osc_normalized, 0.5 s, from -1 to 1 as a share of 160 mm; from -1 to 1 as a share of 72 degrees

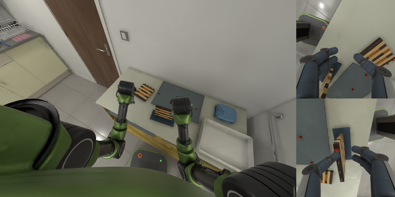R 419 -94 219, 2 1 -100, -99 15 -2, 27, tips 0 -22 145, 12 22 147, -12 22 147. L 479 221 190, 0 0 -100, 97 26 0, 35, tips 0 27 145, 12 -25 146, -12 -25 147. Base. Camera 99 15 835, 53 11 -84, 21 -98 0

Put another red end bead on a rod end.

[0.005, -0.001, 0.061, 0.000, 0.000, 0.000, 0.52, 0.000, 0.036, -0.016, 0.000, 0.000, 0.000, 0.000, 0.000, 0.000, 0.003, 0.000, -0.001, 0.000, 0.000, 0.000, 0.44, 0.000, 0.000, 0.000, 0.000, 0.000, 0.000, 0.000, 0.000, 0.000, 0.000, 0.000, 0.000]
